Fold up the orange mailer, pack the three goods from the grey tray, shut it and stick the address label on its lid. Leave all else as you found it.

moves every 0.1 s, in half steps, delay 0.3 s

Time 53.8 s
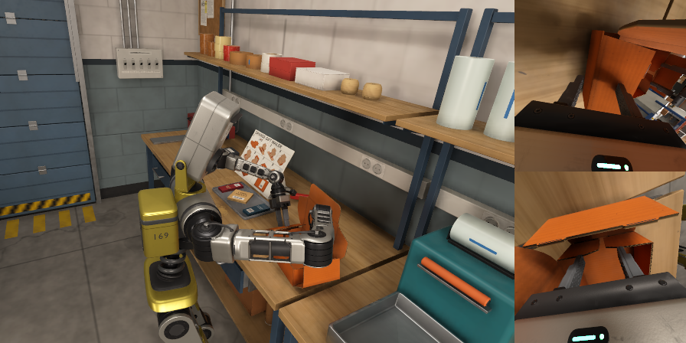C526 R566711502500600499408500462059e548643434 L543709558521583447530444423060e468658617

L508512493536500514500
L508514493538500515493
L505518496536500516500
L504524499534500515500
L504536499531500511500
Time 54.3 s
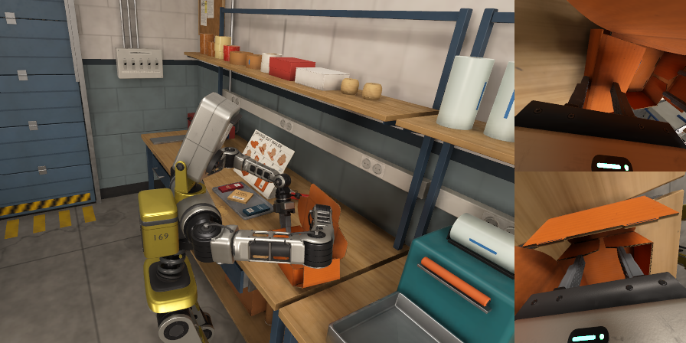C526 R566711502500600499408500462059e548643434 L544711554513594468533465412040e478652612

L506546498526500511500
L504550499515500508500
L504548501
L502540501
L502528501500500500497
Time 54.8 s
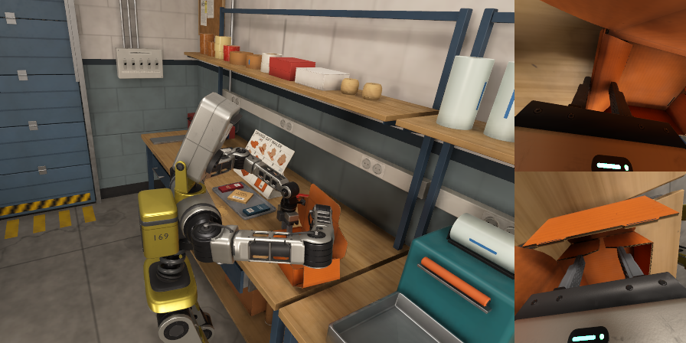C526 R566711502500600499408500462059e548643434 L545718553502600498536497407034e491649601

L502518501
L504510501500500500487
L502506506
L501502510500500500490
L500496513504500499490
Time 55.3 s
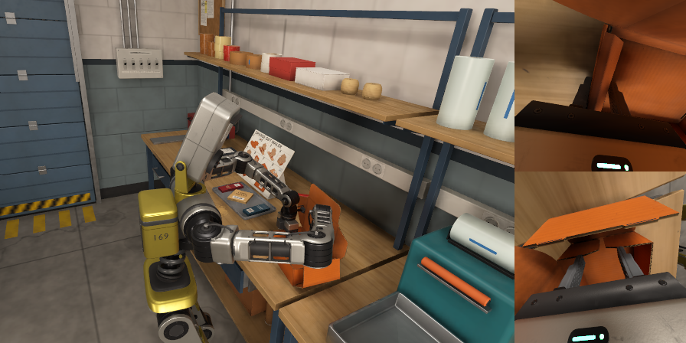C526 R566711502500600499408500462059e548643434 L545726553501600500536500407030e492652599

L502490514506500494490
L507488515510500484490
L510490514513500475490
L512494513517500468500
L516500510519498465500
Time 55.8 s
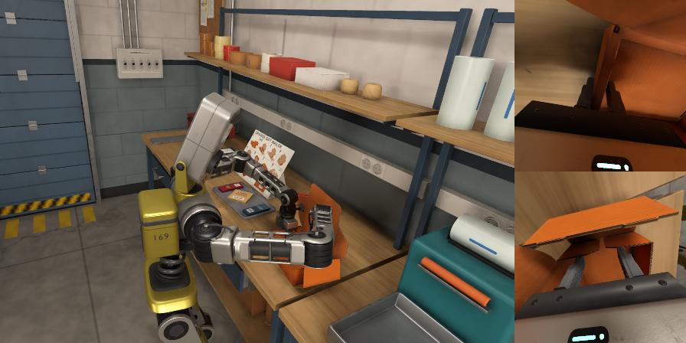C526 R566711502500600499408500462059e548643434 L545724555505600500536498407021e490651602

L515512508515498466500e497496503
L516520505513500469500
L511526503509500481495
L506532500
L504534499
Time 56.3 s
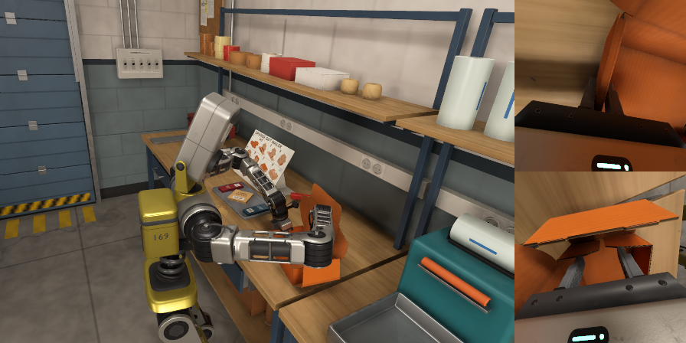C526 R566711502500600500408500462060e548643434 L547724557534593513536500407016e488649604

L502532499
hold
L502528499501498502490
L504522499
L504514499502500501493
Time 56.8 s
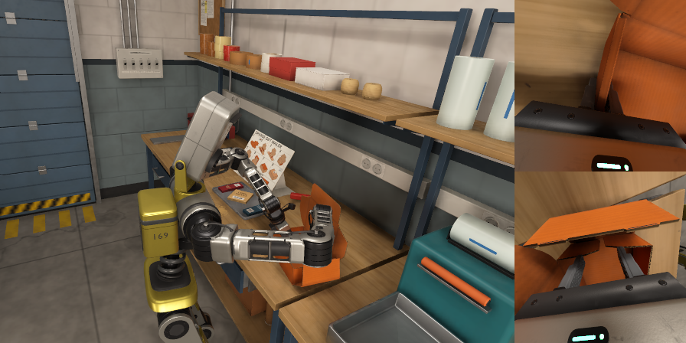C526 R566711502500600500408500462060e548643434 L548726557540590514536499407016e488650604

L503514497502500501493
L503512497502500501493
hold
hold
hold
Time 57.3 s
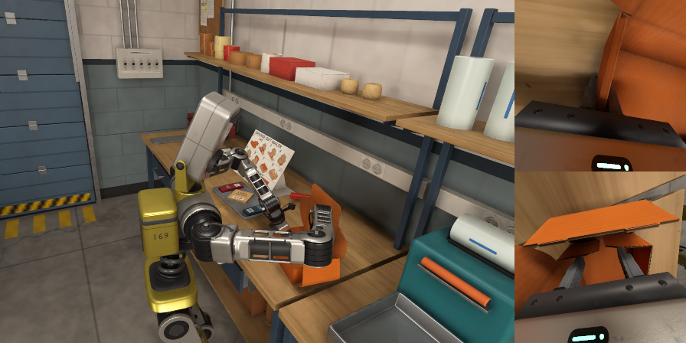C526 R566711502500600499408500462060e548643434 L548726557540590514535499406014e488650604

hold
L505504494501498502510
L506496492501498502509
L506496492
L505500496502500501476
L504502499
L504500499
L504496499
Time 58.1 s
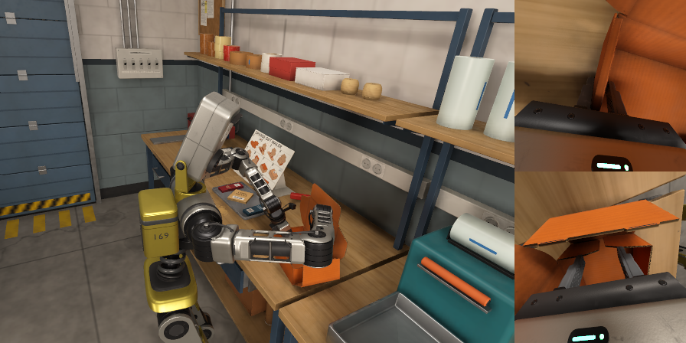C526 R566711502500600499408500462060e548643434 L548725557540591515536499407019e488650604

L504492499
R499532498
hold
hold
L503508497
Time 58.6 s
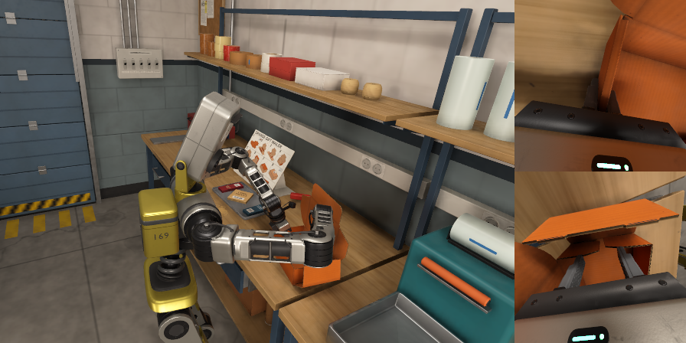C526 R566711502500600499408500462060e548643434 L548724557539591516535501406009e488649604

L503518497498498499510
L503524497498498499503
L502522499
L502524499
L502528499
L502530501
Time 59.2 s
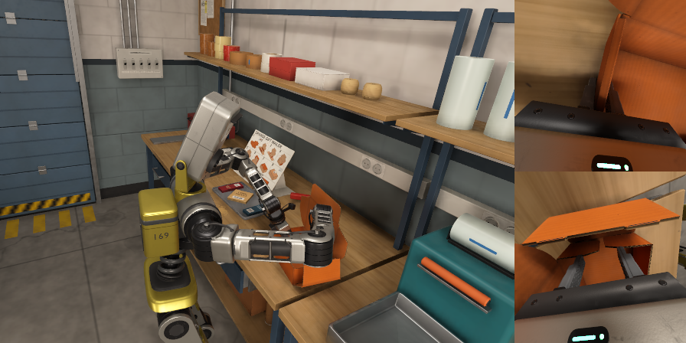C526 R566711502500600499408500462060e548643434 L548726557540590515536500407014e488650604

hold
hold
L504526501502500499486
L504520501
L504512501
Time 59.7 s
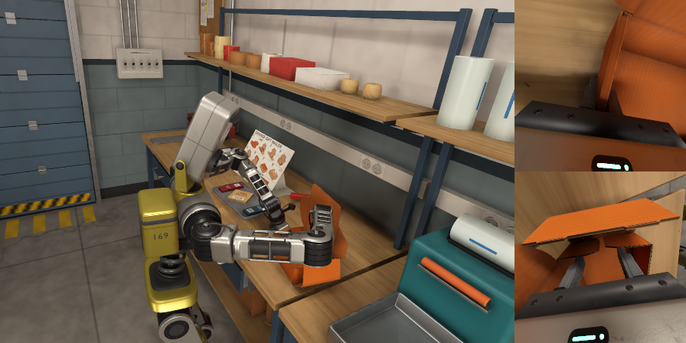C526 R566711502500600500408500462060e548643434 L548726557540591514536499407014e488651604

L506510498
hold
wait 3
L506514498502500499507
L506518498
L506524498
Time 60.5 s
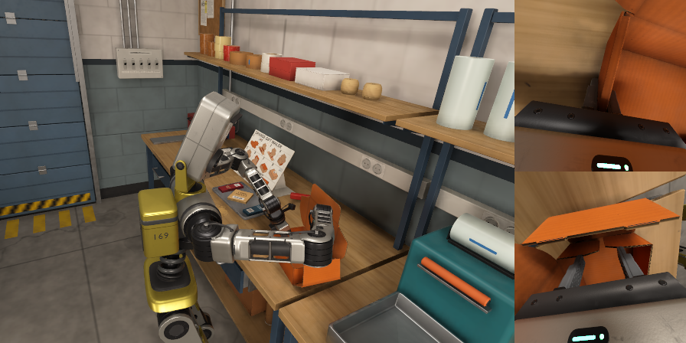C526 R566711502500600499408499462060e548643434 L547726557539591514536499407010e488651604

L506528498
L506530498
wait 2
L506528498
L506520498
L506512498
L506510498
hold
